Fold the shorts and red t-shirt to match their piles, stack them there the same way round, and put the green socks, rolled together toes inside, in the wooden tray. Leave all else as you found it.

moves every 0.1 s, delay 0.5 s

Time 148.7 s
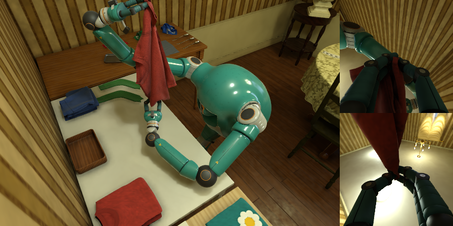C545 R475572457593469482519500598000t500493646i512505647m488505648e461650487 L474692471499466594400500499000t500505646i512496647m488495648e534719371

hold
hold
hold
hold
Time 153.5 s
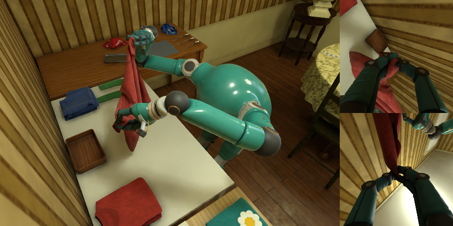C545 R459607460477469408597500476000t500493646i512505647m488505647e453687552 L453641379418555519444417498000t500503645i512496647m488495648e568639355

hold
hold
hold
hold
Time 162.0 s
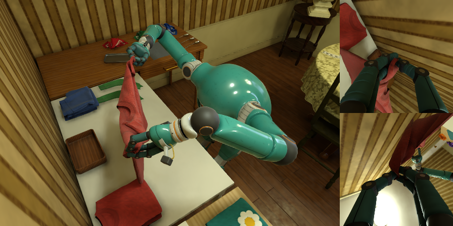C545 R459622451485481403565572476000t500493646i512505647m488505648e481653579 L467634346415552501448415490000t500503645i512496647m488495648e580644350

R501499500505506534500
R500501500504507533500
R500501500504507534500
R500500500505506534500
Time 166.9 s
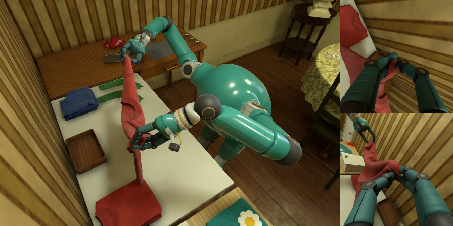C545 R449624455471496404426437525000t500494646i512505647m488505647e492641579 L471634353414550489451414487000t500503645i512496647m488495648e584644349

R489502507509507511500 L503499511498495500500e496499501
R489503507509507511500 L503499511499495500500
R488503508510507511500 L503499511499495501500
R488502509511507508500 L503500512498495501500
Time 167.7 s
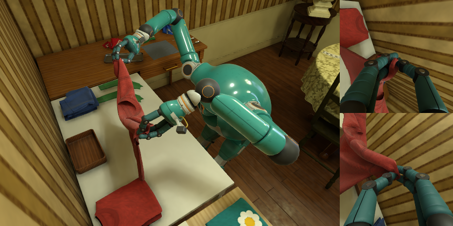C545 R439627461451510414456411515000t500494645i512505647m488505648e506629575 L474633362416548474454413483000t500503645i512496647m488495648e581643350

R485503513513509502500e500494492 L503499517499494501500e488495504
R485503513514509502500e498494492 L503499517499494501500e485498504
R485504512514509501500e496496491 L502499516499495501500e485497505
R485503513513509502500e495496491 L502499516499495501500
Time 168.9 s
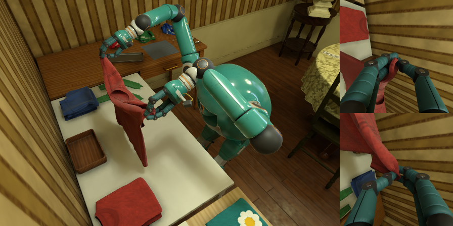C545 R421632477423541452464409479000t500494645i512505647m488505648e506622566 L478632381422542454464409478000t500503645i512496647m488495648e568637356

hold
hold
hold
hold
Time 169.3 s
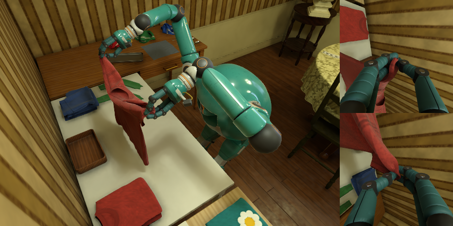C545 R420632477422542453464409478000t500494645i512505647m488505648e506622565 L478632381422542454464409479000t500503645i512496647m488495648e568637356

hold
hold
hold
hold
hold
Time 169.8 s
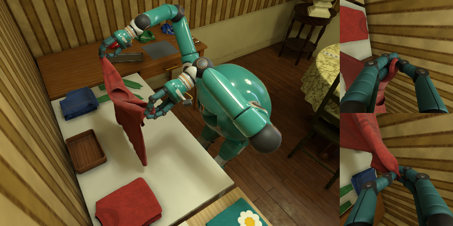C545 R420632477422542453464409479000t500494645i512505647m488505648e506622565 L478632381422542454464409478000t500503645i512496647m488495648e568637356

hold
Re487509506
R500500499501499501500e476517510
Re473520509 L500500501
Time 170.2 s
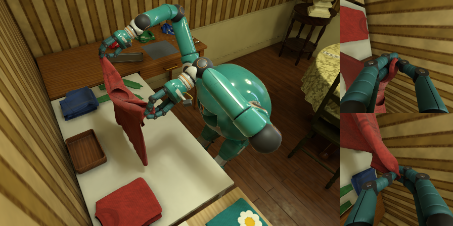C545 R420632477422542453464409479000t500494645i512505647m488505648e506622565 L478632381422542454464409478000t500503645i512496647m488495648e568637356

R500500500500500500500e475519506
Re476518504
Re479517503
Re481516501
Re483514500
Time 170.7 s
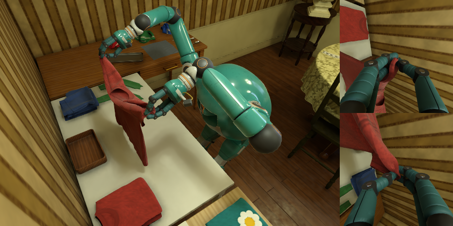C545 R420632477423542453464409478000t500494645i512505647m488505648e498627568 L478632382422542454464409478000t500503645i512496647m488495648e568637356

R500499499e484512499
Re486511499
Re488511498
R500500500500500501500e490510498
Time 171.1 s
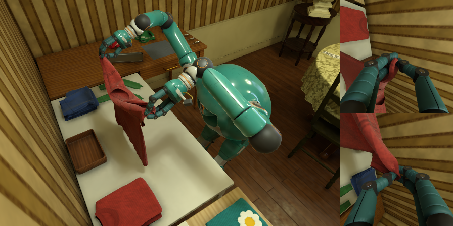C545 R420632477423542453464409478000t500494645i512505647m488505648e489635570 L478632382422542454464409478000t500503645i512496647m488495648e568637356

Re490509498
Re491508498 L500499500
Re492508497
Re492508497
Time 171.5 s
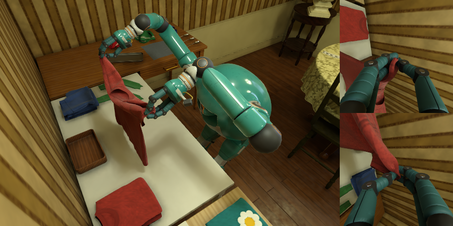C545 R420632477423542453464409478000t500494645i512505647m488505648e482640569 L478632382422542454464409478000t500503645i512496647m488495648e568637356

Re492507497
hold
hold
hold
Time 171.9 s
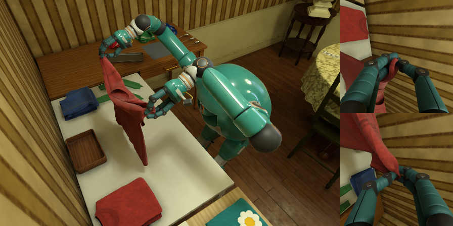C545 R420632477422542453464409478000t500494645i512505647m488505648e479644568 L478632381422542454464409478000t500503645i512496647m488495648e568637356

hold
hold
hold
hold
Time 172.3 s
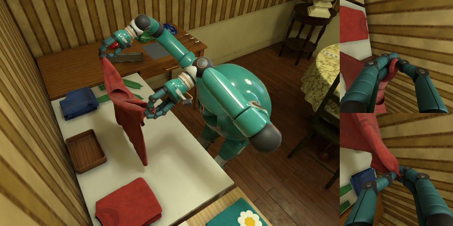C545 R420632477422542453464409478000t500494645i512505647m488505648e477645568 L478632382422542454464409478000t500503645i512496647m488495648e568637356

hold
B498499500
B491494501
B481486501
B470478502
B462472502
B458469502
B459469502
R500500499 B462472502
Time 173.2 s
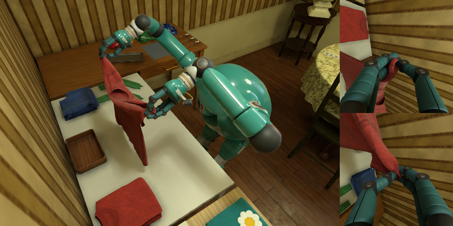C545 R421632478422542453464409478000t500494645i512505647m488505648e478645572 L479632383422542454464409478000t500503645i512496647m488495648e570637360

B469478502
B478485502
B489492501
hold
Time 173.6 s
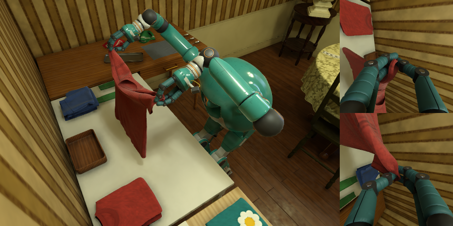C545 R429632497423542453464409478000t500494645i512505647m488505648e486645591 L488631402422542453464409478000t500503645i512496647m488495648e579637380

hold
hold
hold
hold
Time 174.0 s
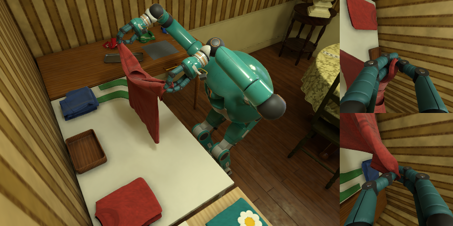C545 R436631511423542452465409478000t500494645i512505647m488505648e491645602 L495631416423542452464409478000t500503645i512496647m488495648e585637392

hold
hold
hold
hold
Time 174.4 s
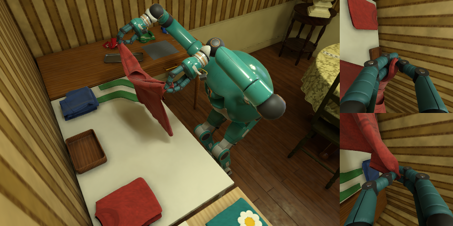C545 R435632510423542452464409478000t500494645i512505647m488505648e490645602 L494632415423542453464409478000t500503645i512496647m488495648e585637391

hold
hold
hold
hold
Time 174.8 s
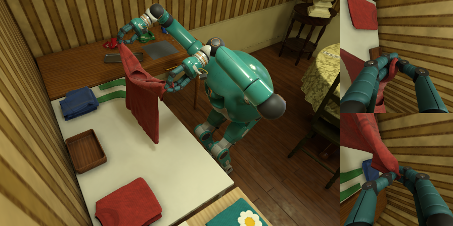C545 R435632510423542452464409478000t500494645i512505647m488505648e491645602 L494632416423542453464409478000t500503645i512496647m488495648e585637391

hold
hold
hold
hold
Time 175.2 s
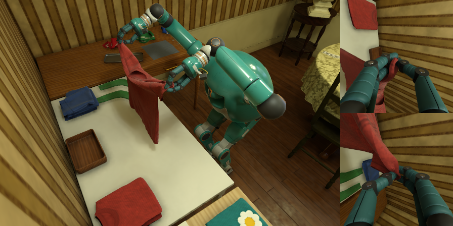C545 R435632510423542452464409478000t500494645i512505647m488505648e491645602 L494632416423542453464409478000t500503645i512496647m488495648e585637392

hold
hold
hold
hold
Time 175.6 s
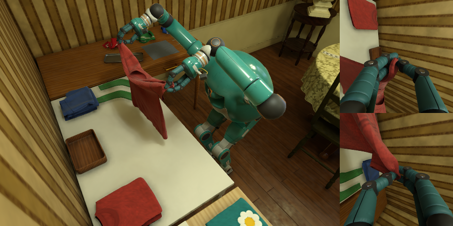C545 R435632510423542452464409478000t500494645i512505647m488505648e491645602 L494632416423542453464409478000t500503645i512496647m488495648e585637392

hold
hold
hold
hold
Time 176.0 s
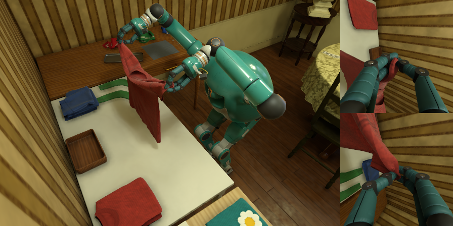C545 R435632510423542452464409478000t500494645i512505647m488505648e491645602 L494632416423542453464409478000t500503645i512496647m488495648e585637392

hold
hold
hold
hold
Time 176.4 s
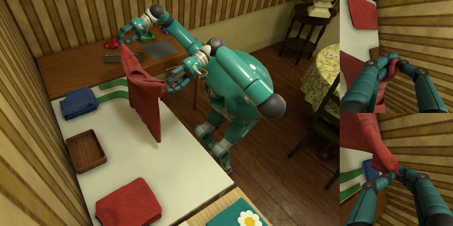C545 R435632510423542452464409478000t500494645i512505647m488505648e491645602 L494632416423542453464409478000t500503645i512496647m488495648e585637392

hold
hold
hold
hold
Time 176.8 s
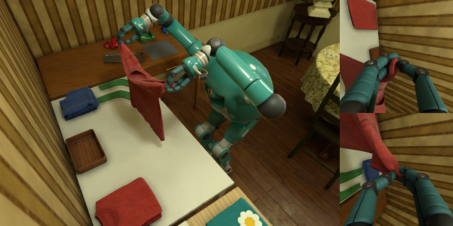C545 R435632510423542452464409478000t500494645i512505647m488505648e491645602 L494632416423542453464409478000t500503645i512496647m488495648e585637391

hold
hold
hold
hold
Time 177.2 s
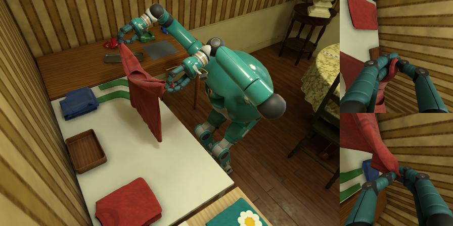C545 R435632510423542452464409478000t500494645i512505647m488505648e491645602 L494632416423542453464409478000t500503645i512496647m488495648e585637391

hold
hold
hold
hold
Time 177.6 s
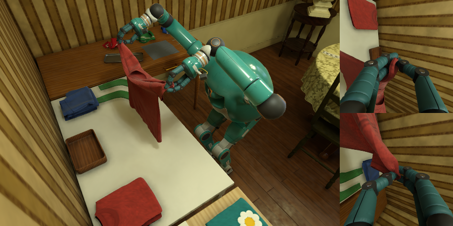C545 R435632510423542452464409478000t500494645i512505647m488505648e491645602 L494632416423542453464409478000t500503645i512496647m488495648e585637391

hold
hold
hold
hold
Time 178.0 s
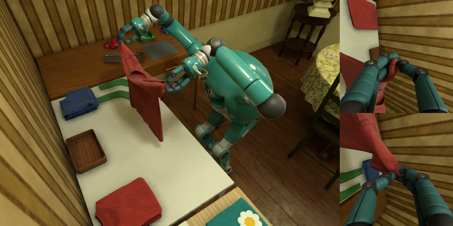C545 R435632510423542452464409478000t500494645i512505647m488505648e491645602 L494632416423542453464409478000t500503645i512496647m488495648e585637392

hold
hold
hold
hold
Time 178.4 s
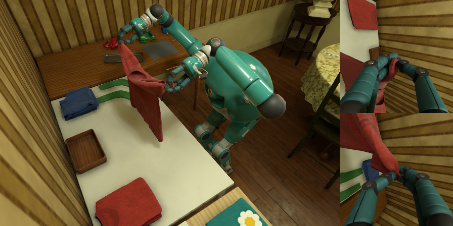C545 R435632510423542452464409478000t500494645i512505647m488505648e491645602 L494632416423542453464409478000t500503645i512496647m488495648e585637392

R496501495499500501500 L496501494499500501500
R491502490499500502500 L491502487499500502500
R486504484499500503500 L487504481499500503500
R483504482498500503500 L485504478498500503500
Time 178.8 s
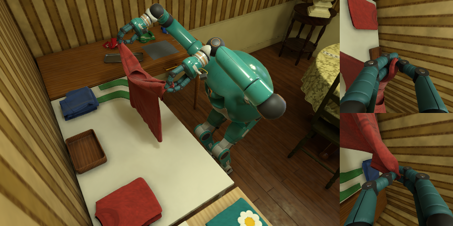C545 R435632510423542452464409478000t500494645i512505647m488505648e491645602 L494632416423542453464409478000t500503645i512496647m488495648e585637392

R482504481497500504500 L484504476497500504500
R482504481497500504500 L484504476497500504500
R482504481498501504500 L484505476498500504500
R482504481498501504500 L484504476498500504500
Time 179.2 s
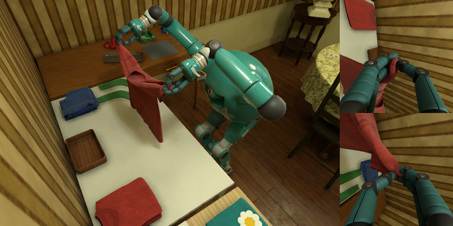C545 R432632506422539452467408479000t500494645i512505647m488505648e490644600 L491632411422540452466408479000t500503645i512496647m488495648e585639390

R483505480498500504500 L484504476498500504500e502507496
R483505481497500504500 L484504477497500504500
R482504481497500504500 L484504477497500504500
R482504481498500504500e493501483 L484504476498500504500
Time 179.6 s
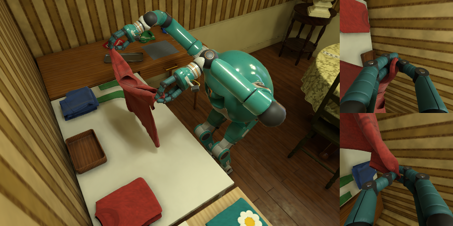C545 R424634498420533451472406482000t500494645i512505647m488505648e488642594 L483634401420534451471406482000t500503645i512496647m488495648e585644387

R482504480498500504500 L484504476498500504500
R482504481497500504500 L485504476497500504500
R483504481497500504500 L484505476497500504500
R483504481498500504500 L484504477498500504500
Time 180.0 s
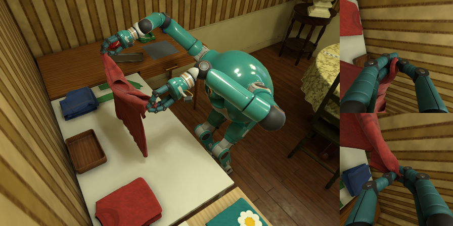C545 R416636490418527450477404486000t500494645i512505647m488505648e486641587 L476636391418528450476404486000t500503645i512496647m488495648e585647386

R482504481498501504500 L484504477498500504500
R482504482498501504500 L485504477498500504500e496505499
R486504485498500503500 L488503481498500504500
R490502490498500502500 L491502487
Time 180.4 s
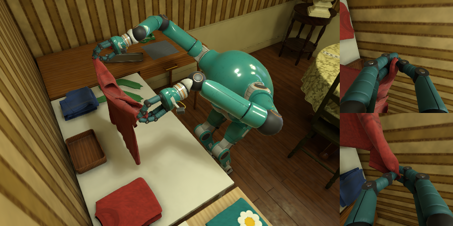C545 R408637481416521449482402489000t500494645i512505647m488505648e483641579 L469637380417521449482402489000t500503645i512496647m488495648e584651384

R495500495 L495502494499500501500
hold
hold
hold
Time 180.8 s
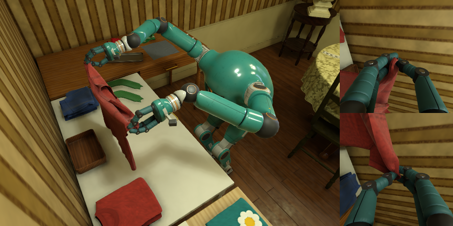C545 R401639473415515449487401492000t500494645i512505647m488505648e482641570 L463639370415515449487401492000t500503645i512496647m488495648e582654384

hold
R500500500
hold
hold
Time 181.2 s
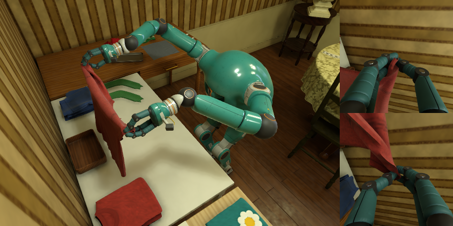C545 R400639472415514449488401493000t500494645i512505647m488505648e481641568 L461639369415514449488401493000t500503645i512496647m488495648e581654384

hold
hold
hold
hold
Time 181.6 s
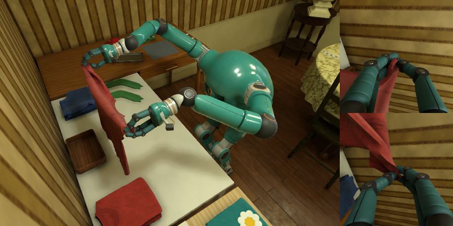C545 R400639472415514449488401493000t500494645i512505647m488505648e481641568 L461639369415514449488401493000t500503645i512496647m488495648e581654384

hold
hold
hold
hold
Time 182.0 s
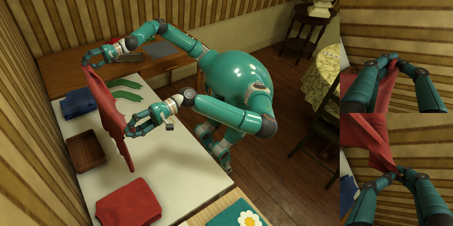C545 R400639472415514449488401493000t500494645i512505647m488505648e481641568 L461639369415514449488401493000t500503645i512496647m488495648e581654384

hold
hold
hold
hold
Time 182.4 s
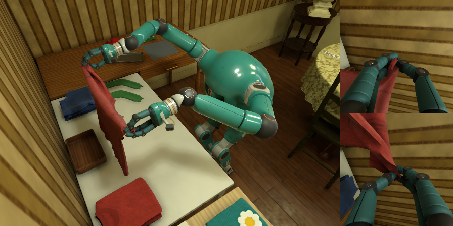C545 R400639472415514449488401493000t500494645i512505647m488505648e481641568 L461639369415514449488401493000t500503645i512496647m488495648e581654384

hold
hold
hold
R504506503501500499500 L505506502501500499500
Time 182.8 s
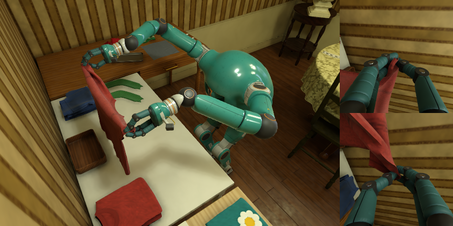C545 R400639472415514449488401493000t500494645i512505647m488505648e481641568 L461639369415514449488401493000t500503645i512496647m488495648e581654384

R509513507502500498500e498505511 L510513505502500497500
R514518510502500497500 L515519508502500497500
R517522512502500496500 L517522511502500497500
R519522512503500495500 L519523511503500495500
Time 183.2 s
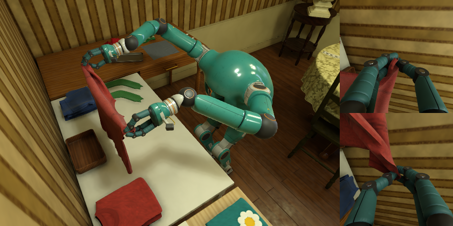C545 R400639472415514449488401493000t500494645i512505647m488505648e481641568 L461639369415514449488401493000t500503645i512496647m488495648e581654384

R520522512504500495500 L520522512504500494500
R521522513504500494500 L521522512504500493500
R521522514504500493500 L521521513504500493500e516496499
R522520513504500493500 L521520513504500493500e515497499
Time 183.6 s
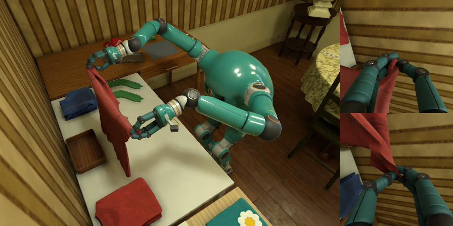C545 R405647476416519449483402490000t500494645i512505647m488505648e481643574 L467647372416519449484402490000t500503645i512496647m488495648e586656382

R522520513504500493500 L521520513504500493500e515500498
R521520513504500494500 L521521513504500494500
R521520514504500494500 L522520513504500494500
R522520514504500494500 L522520513504500494500
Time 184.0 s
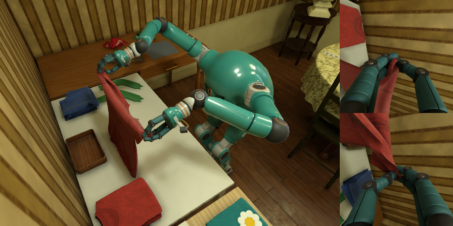C545 R414657481418529451475404485000t500494645i512505647m488505648e482644582 L476657378418530451475404485000t500503645i512496647m488495648e593656381

R522520514503501494500 L522520513504500495500
R522520513503501494500 L521520514503500494500
R522519513504500494500e501507511 L521520514503500494500
R522519513504500494500 L522520513504500494500
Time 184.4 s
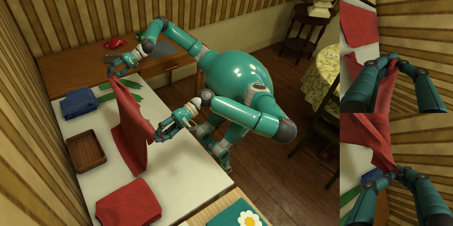C545 R424666487421539452466408479000t500494645i512505647m488505648e483645588 L486666383421540453466408480000t500503645i512496647m488495648e599656380

R521520514504500494500 L522520513505500493500
R521519513505500493500 L521519513505500492500
R522519513506500491500 L521519513505500491500
R522519513506500491500 L521519513505500491500e508496502
